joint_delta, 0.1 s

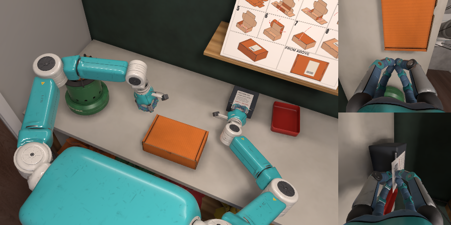R joints 55 41 -61 86 -2 -52 127, 688 -222 937, 94 0 -34, 24 -72 65, 7, tips 0 -10 123, 10 0 124, 0 11 124, -10 0 124. L joints 93 50 -75 104 95 -79 119, 463 112 1036, 13 -13 -98, -71 -71 0, 5, tips 0 9 124, 8 0 123, 0 -9 123, -9 0 123. Torso joints 455. Base. Camera -163 -227 1945, 56 23 -80, 39 -92 1

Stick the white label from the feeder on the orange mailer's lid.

R500500500499500500500493t500505500i493500499m500494499r507500499 L500500500499500500499499t500499500i500500500m500501500r500500500 B500500500
